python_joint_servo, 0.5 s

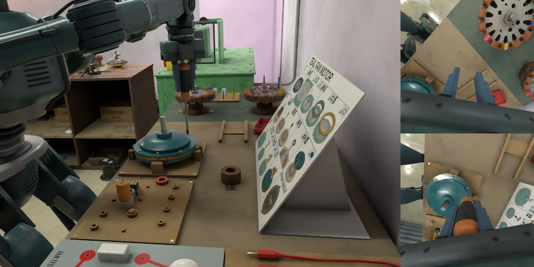R joints 102 -6 -87 69 -79 96 -42, 443 105 190, -1 0 -100, 89 46 -1, 29. L joints 98 71 -80 108 98 -105 -16, 407 349 196, 0 0 -100, 82 58 0, 30. Torso joints 335. Base. Camera 616 -747 386, -15 92 -36, 99 14 -5
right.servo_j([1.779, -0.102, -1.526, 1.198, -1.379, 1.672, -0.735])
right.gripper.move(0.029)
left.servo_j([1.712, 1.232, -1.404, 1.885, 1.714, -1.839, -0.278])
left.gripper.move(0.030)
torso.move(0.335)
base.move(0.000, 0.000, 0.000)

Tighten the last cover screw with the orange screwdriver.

right.servo_j([1.746, -0.106, -1.477, 1.195, -1.428, 1.709, -1.857])
right.gripper.move(0.000)
